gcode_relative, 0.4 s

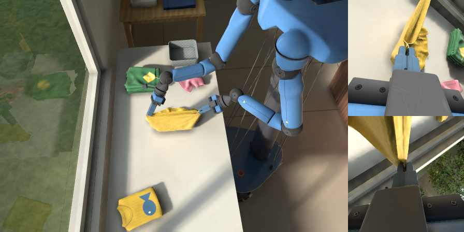R 659 -35 243, 57 43 -70, 1 85 52, 4. L 375 25 241, 81 -15 -57, 5 -94 33, 5. Base. Camera 690 986 1676, -9 -56 -83, -97 23 -5

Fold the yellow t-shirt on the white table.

T1 G91 G1 X-1.6 Y-2.2 Z0.6 A0.0 B0.0 C0.0 S5.6
T2 G91 G1 X-1.3 Y-2.6 Z0.1 A0.0 B0.0 C0.0 S6.5
M100 (base) 2.4 2.8 0.0
